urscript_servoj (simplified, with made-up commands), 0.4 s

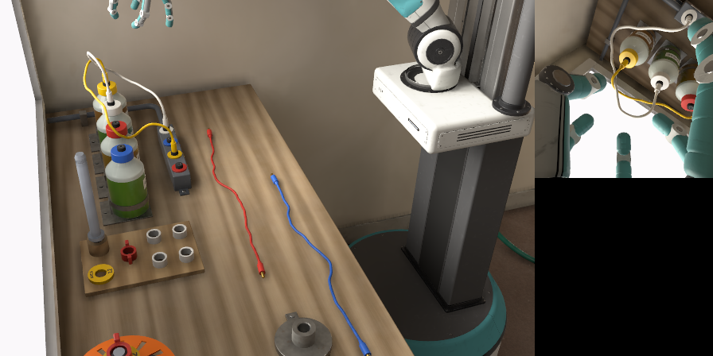R joints 17 35 55 -6 64 -81, 772 -236 379, 38 -21 -90, 41 91 -4, 69, tips 0 -43 146, 95 -31 141, 25 34 147, -25 34 146, -43 -14 146. Torso joints 640. Base. Camera 910 1335 998, -24 -77 -59, -95 30 0
servoj([0.2896, 0.6150, 0.9685, -0.1042, 1.1135, -1.4215])
rq_move(143)
set_thumb([0.000, -0.043, 0.146])
set_index([0.095, -0.031, 0.141])
set_middle([0.025, 0.034, 0.147])
set_ring([-0.025, 0.034, 0.146])
set_little([-0.043, -0.014, 0.146])
set_torso([0.640])
set_base([0.000, 0.000, 0.0000])

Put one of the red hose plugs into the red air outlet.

servoj([0.3116, 0.4829, 1.1757, -0.0957, 1.0702, -1.2891])
rq_move(161)
set_thumb([0.000, -0.036, 0.137])
set_index([0.113, -0.037, 0.129])
set_middle([0.021, 0.028, 0.137])
set_ring([-0.021, 0.029, 0.137])
set_little([-0.113, -0.037, 0.129])
set_base([0.000, 0.000, -0.0001])
